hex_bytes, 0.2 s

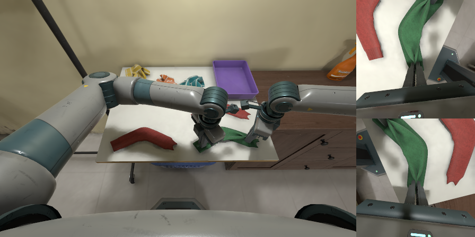R 295 594 296, 0 100 0, 42 0 91, 5. L 98 591 273, 1 100 0, 47 -1 -88, 5. Base. Head 0 56. Camera 1444, 0 83 56, 100 0 0

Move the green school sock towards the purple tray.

7F27FC80180480180FD7D8057F580C80B7E3803D80800800800800800
